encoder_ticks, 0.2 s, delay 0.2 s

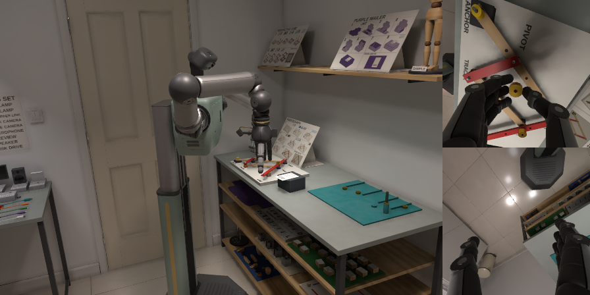R joints 163 60 -142 130 -84 33 55, 379 -346 374, 0 -1 -100, 0 100 -1, 126, tips 0 -75 145, 23 74 147, 0 74 147, -23 74 147. L joints 42 106 -77 91 -57 12 -56, 247 695 106, 0 0 -100, 71 70 0, 21, tips 0 19 145, 23 -14 146, 0 -20 147, -23 -14 146. Torso joints 791. Base. Camera 504 -1627 800, -21 94 -27, 98 20 -5
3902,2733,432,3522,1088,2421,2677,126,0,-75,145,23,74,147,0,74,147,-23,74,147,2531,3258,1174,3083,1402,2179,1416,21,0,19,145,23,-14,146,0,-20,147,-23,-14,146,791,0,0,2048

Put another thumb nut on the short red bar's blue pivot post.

3902,2733,432,3522,1088,2421,2677,126,0,-75,145,23,74,147,0,74,147,-23,74,147,2543,3272,1133,3066,1428,2195,1565,5,0,15,144,23,-14,146,0,-13,145,-23,-14,146,791,0,0,2048
